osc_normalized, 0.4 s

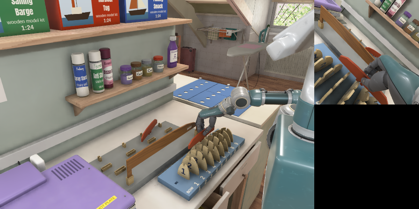R 362 -375 139, 13 7 -99, 99 4 13, 0, tips 17 40 124, 21 58 126, 4 53 125, -13 49 121, -28 59 109. Base. Camera 146 503 686, 41 -81 -42, -89 -45 0

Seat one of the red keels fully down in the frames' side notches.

[-0.001, -0.001, -0.020, 0.007, -0.003, 0.007, 1.00, 0.000, 0.000, 0.000, 0.000, 0.000, 0.000, 0.000, 0.000, 0.000, 0.000, 0.000, 0.000, 0.000, 0.000, 0.000, 0.000, 0.000, 0.000]
